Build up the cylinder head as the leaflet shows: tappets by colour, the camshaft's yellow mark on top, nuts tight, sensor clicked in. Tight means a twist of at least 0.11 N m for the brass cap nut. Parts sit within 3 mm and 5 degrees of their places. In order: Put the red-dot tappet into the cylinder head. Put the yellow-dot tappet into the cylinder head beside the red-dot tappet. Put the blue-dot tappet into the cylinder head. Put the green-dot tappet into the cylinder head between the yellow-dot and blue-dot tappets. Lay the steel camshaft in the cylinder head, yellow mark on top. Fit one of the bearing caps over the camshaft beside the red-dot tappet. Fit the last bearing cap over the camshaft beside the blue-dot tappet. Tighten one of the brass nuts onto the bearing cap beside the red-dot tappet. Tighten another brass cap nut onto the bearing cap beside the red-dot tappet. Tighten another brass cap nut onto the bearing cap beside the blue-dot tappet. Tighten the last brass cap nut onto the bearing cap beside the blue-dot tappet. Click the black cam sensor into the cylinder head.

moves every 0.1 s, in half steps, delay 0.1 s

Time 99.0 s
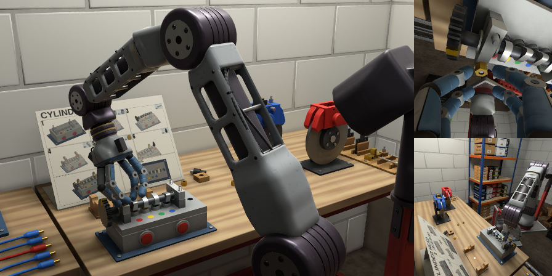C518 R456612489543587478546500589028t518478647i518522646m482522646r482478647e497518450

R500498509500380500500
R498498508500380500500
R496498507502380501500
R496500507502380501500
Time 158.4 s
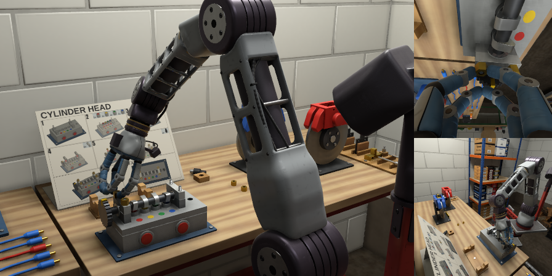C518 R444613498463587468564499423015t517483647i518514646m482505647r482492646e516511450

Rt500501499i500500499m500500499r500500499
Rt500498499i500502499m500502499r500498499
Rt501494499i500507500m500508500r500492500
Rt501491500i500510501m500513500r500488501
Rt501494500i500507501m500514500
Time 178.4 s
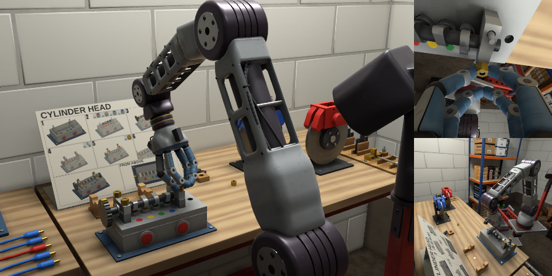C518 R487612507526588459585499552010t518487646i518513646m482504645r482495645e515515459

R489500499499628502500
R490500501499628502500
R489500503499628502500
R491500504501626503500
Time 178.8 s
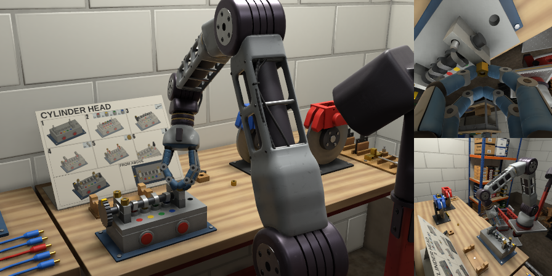C518 R484612506485588454595499468010t518487646i518513646m482504645r482495645e524512457

R492500507501626503500
R493498508501626503500
R495498509499618502500t500520490i499472485m500474484r500526484
R498498508500600500500t500502499i500497499m500497499r500503499
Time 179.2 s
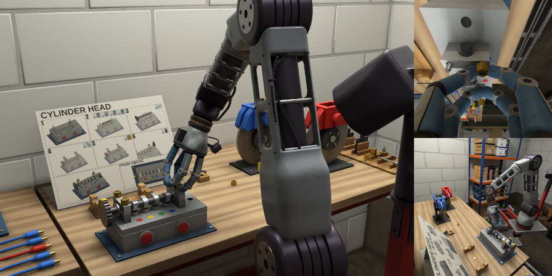C518 R481612508455588481539500408010t519486646i518513646m482505645r482495645e533506443

R499500506500572500500t500499500i500500501m500501500r500499500
R500500504502538501500i500500499
Rt500500499i500500499r500500499
Ri500500499m500500499
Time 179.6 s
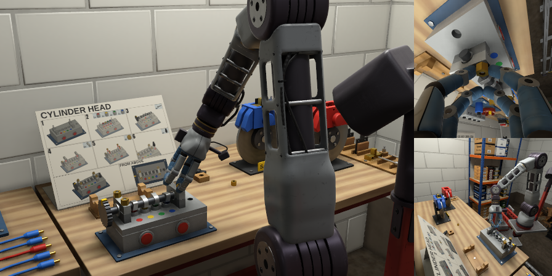C518 R481612509452587497507500400015t518484646i518516647m482507646r482493646e535504436

Rt500496500i500503500m500503500r500497500
Rt500492500i500507499m500511500r500489500
R501500498500486500500i500508500m500514501r500487501
R500500496500458500500t500496500i500505500r500489501
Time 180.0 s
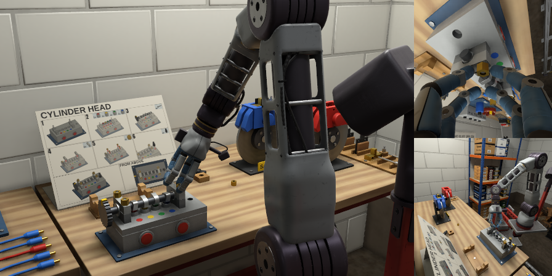C518 R481612509452587496510500400028t518478646i518521646m482516646r482484646e535504437

R500500496500428500500t500500501i500501501
R501500494500400500500
R506500494500382500500t500501500i500499500
R507500495500376500500
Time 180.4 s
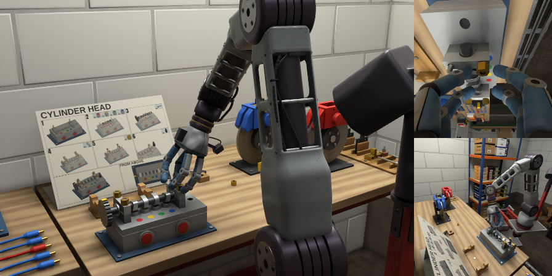C518 R482612507464588468567501426029t518477647i518523647m482521647r482479646e530508450

R509500496501376498500
R507500495501376498500
R508500498500374500500
R508500502498374499500
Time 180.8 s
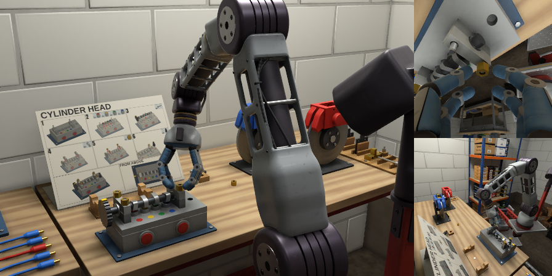C518 R485612506501588452600500503029t518478646i518522646m482522647r482479646e521514459

R509500505500376500500
R506500506501376498500
R506498506501376498500
R503500506500376500500
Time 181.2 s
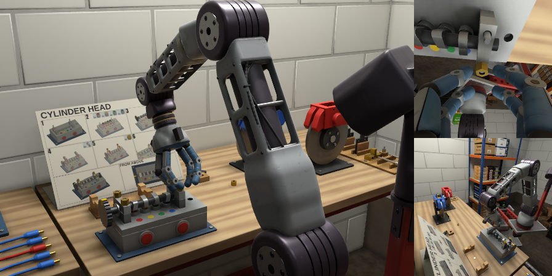C518 R488612508538587470562499578029t518478646i518522646m482522647r482479646e512515457

R504498509500376500500
R501500510500374500500
R498498508502374501500
R496498507502376501500
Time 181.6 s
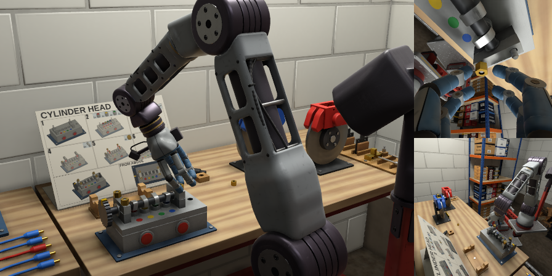C518 R488612511548587510480500598029t518478646i518522646m482522647r482479646e514510444

R494498506502376501500
R493500508500376500500
R493500505500380500500
R494500503502388501500
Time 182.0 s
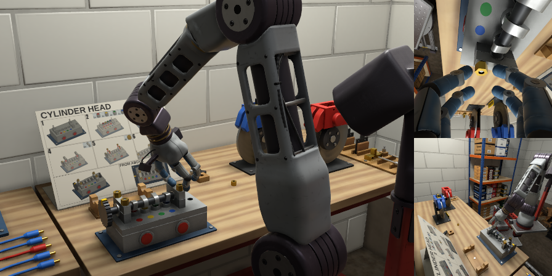C518 R486612514524587542413500549029t518478646i518522646m482522647r482479646e526504430

R493498501502398501500
R494498499502416501500
R494500499502436501500
R496500500502448501500
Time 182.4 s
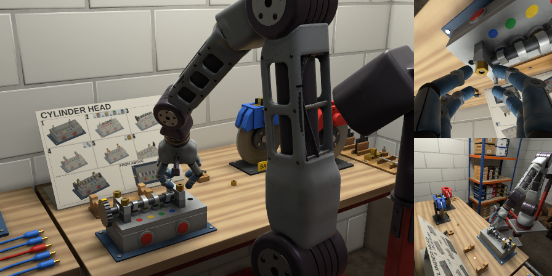C518 R484612514495587549400500490029t518478646i518522646m482522647r482479646e535502422

R496500500500450500500
R498500499500450500500
R498500499501452498500
R498500499501454498500
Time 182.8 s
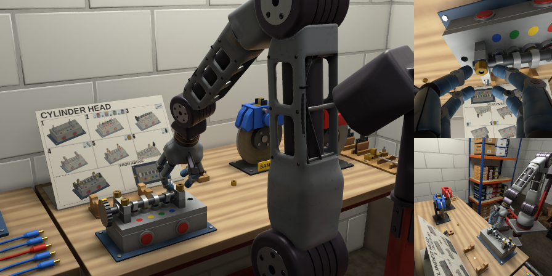C518 R483612513479587544410500457029t518478646i518522646m482522647r482479646e538502420

R497500498501456498500
R497500498501468498500
R498500499
R498500499500496500500
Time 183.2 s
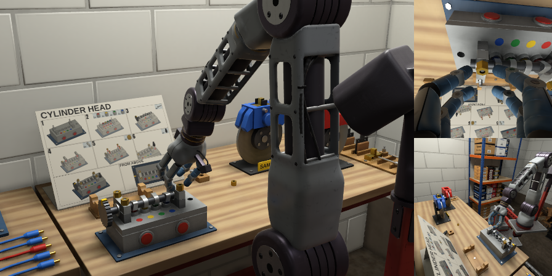C518 R482612513471588538421501439029t518478646i518522646m482522647r482479646e538502421

R500500500
hold
hold
R500502500500498500500t500503500i500498500m500497500r500502500
R503502499t500505500i500495500m500495500r500505500
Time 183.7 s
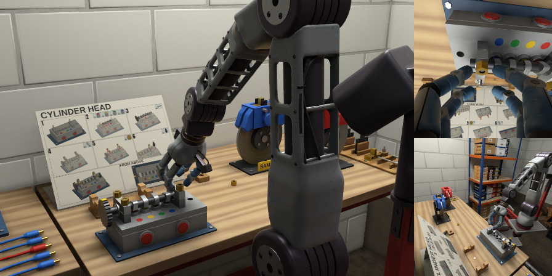C518 R482612513470587538421500438028t518478646i518522646m482522647r482479646e538502421

R503502499m500495500
Rt500505500i500495500m500495500r500505500
Rt500505500i500495500m500495500r500505500
Rt500505500i500495500m500495500r500505500
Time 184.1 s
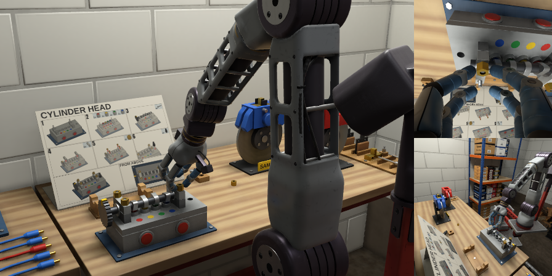C518 R482612513470587538422500438017t518484647i518517646m482516647r482484647e538502421

Rt500499500i500498500m500495500r500505500
Rt500499500i500501500m500494500r500505500
Rm500494500r500505500
Rm500494500r500505500
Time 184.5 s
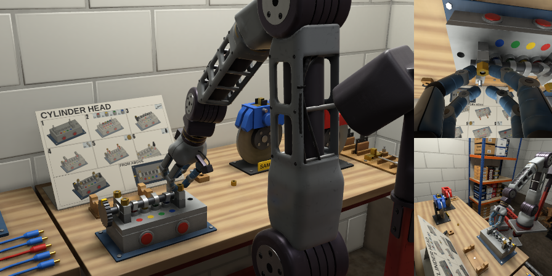C518 R482612513470587538422500438016t518484647i518516647m482509647r482490647e538502421

Rr500505500
R500500500500502500500t500508497i500488496m500490495r500510496
R502502501500516500500t500522490i500470485m500472482r500527483
R502502501499532502500t500532481i500457471m500459467r500540468
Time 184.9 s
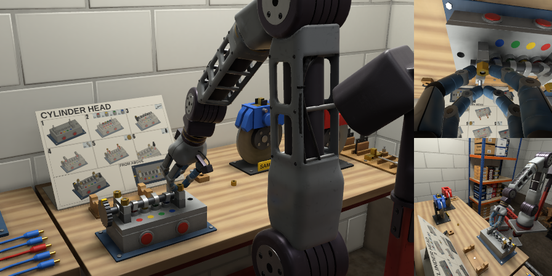C518 R482612513470588538421500439013t518486646i518514646m482505647r482494647e538502421

R502500501499542502500t500533479i500454466m500457463r500542464
R502500501499544502500i500455467m500458464
R502500501500546500500r500541466
R502500501498548499500
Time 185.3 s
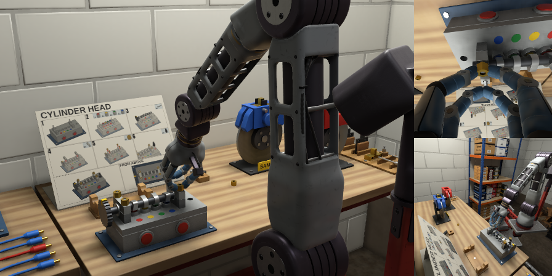C518 R484612513482587545407500464010t518487646i518513646m482504645r482495645e537502421

R502500501498550499500m500458465
R502500501500550500500
R504500500500560500500
R504500500497580501500
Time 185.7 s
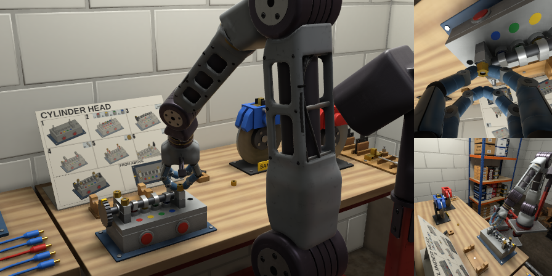C518 R485612514499587549400500498010t518487646i518513646m482504645r482495645e534503424

R505500498497596501500
R506500497500610500500
R506500497500620500500
R506502494498626499500
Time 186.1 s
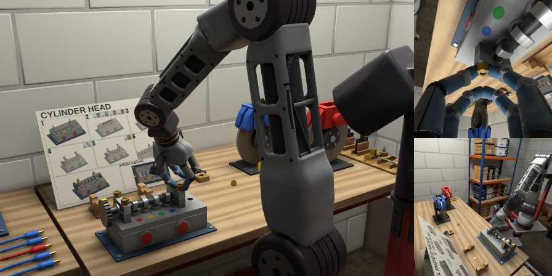C518 R487612513530587539421500561010t518487646i518513646m482504645r482495645e522505434

R504502493498628499500
R502502492498628499500
R502502492500628500500
R500502491499628502500
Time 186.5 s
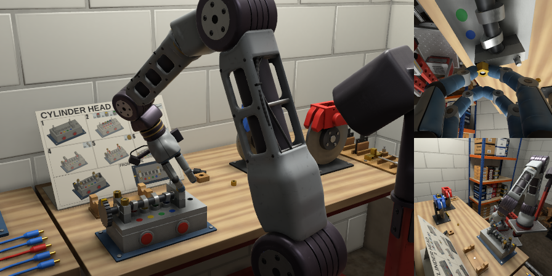C518 R489612510549587502497500600010t518487646i518513646m482504645r482495645e513512448

R498502492499628502500
R497502494497628501500
R496502495497626501500
R493500496497626501500
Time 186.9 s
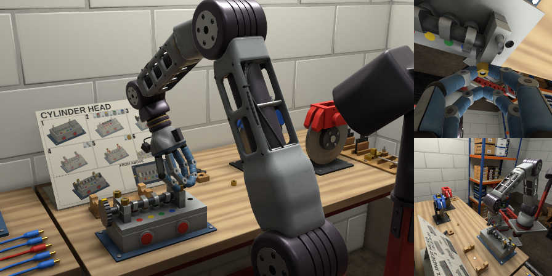C518 R488613507532588464575500567010t518487646i518513646m482504645r482495645e514515459

R493500496499628502500
R492500498499630502500
R493500501499628502500
R494500503499628502500
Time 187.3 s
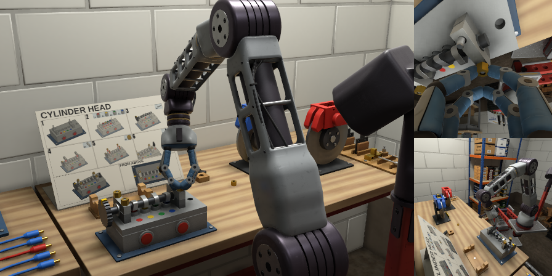C518 R485613506493588453599500486010t518487646i518513646m482504645r482495645e524513458

R493500505500628500500
R494500506500628500500i499456469
R496500507499624502500t501526486i500465479m500466476r500533477
R498500508499610502500t500509497i500486495m500487494r500513494
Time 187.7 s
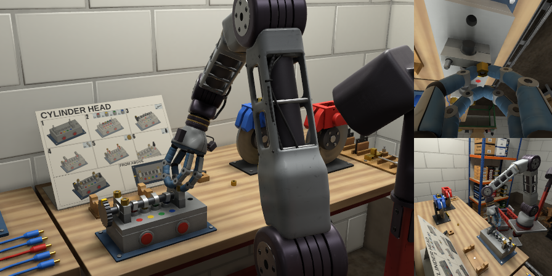C518 R482613508459588475553500415010t518487646i518513645m482504645r482495645e532507444

R501500507499586502500t500499500i500499500m500499500r500501500
R500500504500550500500i500500499m500501500r500500499
R501502503502520501500t500500499i500500499r500500499
Rt500500499i500500499m500500499r500500499
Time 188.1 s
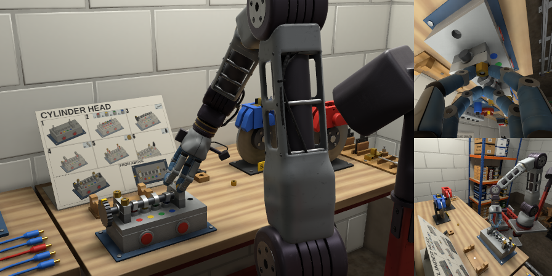C518 R481613509452588497505500400014t518485646i518515646m482507647r482493646e535504436

Rt500497500i500502500m500502499r500498500
R500500500t501493500i500506500m500508500r500492500
R500500500500496500500t501489501i500509501m500513501r500487501
R499500497500472500500t501490501i500506501m500512501r500488501
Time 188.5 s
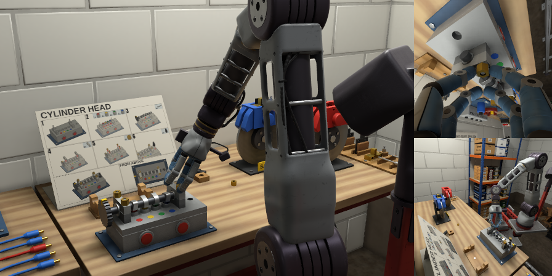C518 R481613509451587498505500400023t518480646i518519646m482511646r482488646e535504436

R500500496500444500500t500497500i500502500m500508500
R503500495500414500500t500502500i500499500m500504500
R504500493500392500500t500504500
R504500493500382500500t500503500
